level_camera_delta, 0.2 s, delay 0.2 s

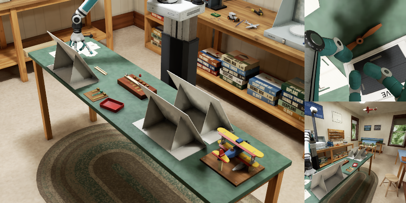R -541 1322 2805, -5 100 -6, -70 -7 -71, 24, tips 0 -20 132, 112 -36 129, 12 16 132, -12 16 133, -109 -35 133. Base. Camera 1395, 0 53 85, 100 0 0

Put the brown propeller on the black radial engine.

R500504499500500500499t500500500i500500500m500500500r500501500l496499496 B500500500
